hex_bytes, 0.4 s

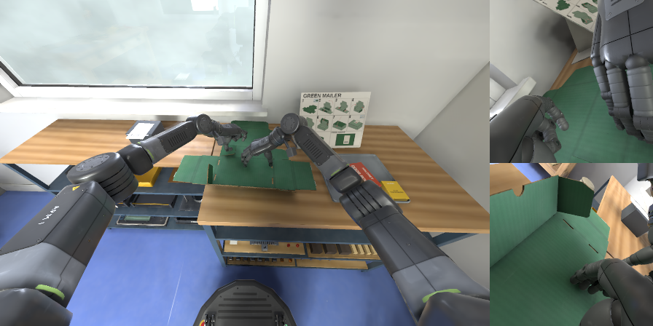R 54 505 459, -3 100 6, -100 -3 1, 93, tips 13 -8 124, 21 100 125, 3 100 124, -13 101 122, -28 100 105. L -34 491 563, 19 97 15, -76 24 -60, 36, tips 15 -12 112, 15 -82 114, 6 -43 74, -10 -40 66, -22 -39 59. Base. Head 0 42. Camera 519, 0 73 68, 100 0 0

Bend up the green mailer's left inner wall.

8018047FF8008008000FB80080080080080080080080080080080080080080080063A9A65D992985B92B9FB8058037F4800800800800800800800800800800800800800800800800800
